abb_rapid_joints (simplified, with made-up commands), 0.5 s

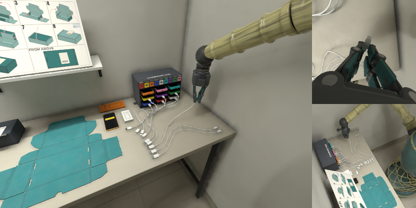R joints 141 20 25 93 -35 -61 36, 797 -203 131, -1 0 -100, -14 -99 0, 11. Torso joints 485. Base. Camera 138 3 532, 83 3 -56, 3 -100 0
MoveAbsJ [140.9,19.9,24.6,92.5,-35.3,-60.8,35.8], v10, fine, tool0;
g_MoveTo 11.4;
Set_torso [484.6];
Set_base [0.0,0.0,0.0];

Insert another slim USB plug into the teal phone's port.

MoveAbsJ [131.4,18.3,34.9,79.5,-40.2,-68.1,6.7], v200, fine, tool0;
g_MoveTo 0.0;
Set_base [0.1,0.0,0.0];
